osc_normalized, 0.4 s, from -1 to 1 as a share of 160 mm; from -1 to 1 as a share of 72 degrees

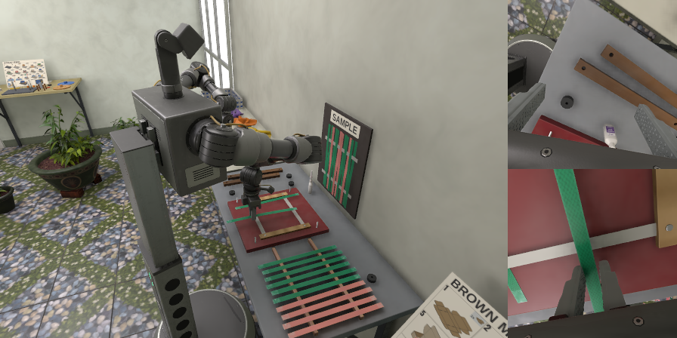R 292 -78 63, 0 0 -100, -29 -96 0, 18. L 386 295 177, 0 0 -100, 100 0 0, 110. Base. Camera -263 -936 908, 48 72 -51, 82 -57 -3

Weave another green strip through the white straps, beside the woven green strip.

[-0.007, 0.524, -0.065, 0.000, 0.000, 0.000, 0.68, 0.000, 0.002, -0.001, 0.000, 0.000, 0.000, -1.00, 0.000, 0.000, 0.000]
